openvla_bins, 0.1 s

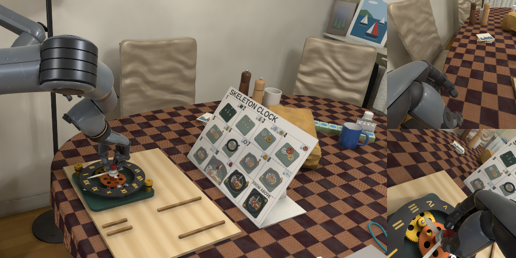R -242 105 1183, -10 90 43, 66 -27 70, 13, tips 17 31 124, 25 61 125, 6 60 125, -13 40 67. L -426 -119 1401, 36 92 14, -38 28 -88, 13, tips 16 -26 123, 25 -67 125, 6 -43 74, -13 -40 67. Base. Camera 736, 11 -89 -44

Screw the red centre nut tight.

128 128 129 125 165 146 0 128 131 127 128 126 127 128 127 127 128 128 126 128 128 128 128 128 128 36 128 128 128 128 128 128 128 128 128 128 128 128 128 128 128
